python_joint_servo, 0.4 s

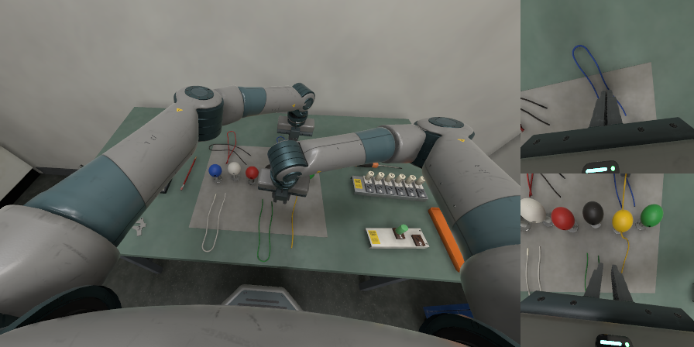R joints 75 21 -94 128 -118 96 114, 453 -40 80, 20 -3 -98, -12 -99 0, 20. L joints 81 -6 -102 49 -91 75 52, 712 -86 33, 3 0 -100, -8 -100 0, 3. Torso joints 732. Base. Camera 131 4 646, 60 4 -80, 7 -100 0
right.servo_j([1.312, 0.368, -1.644, 2.242, -2.057, 1.680, 1.990])
right.gripper.move(0.020)
left.servo_j([1.421, -0.096, -1.778, 0.862, -1.589, 1.307, 0.899])
left.gripper.move(0.003)
torso.move(0.732)
base.move(0.000, 0.000, 0.000)

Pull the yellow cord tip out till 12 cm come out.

right.servo_j([1.241, 0.320, -1.614, 2.184, -1.922, 1.638, 2.000])
left.servo_j([1.394, -0.148, -1.780, 0.718, -1.605, 1.267, 0.813])
left.gripper.move(0.000)
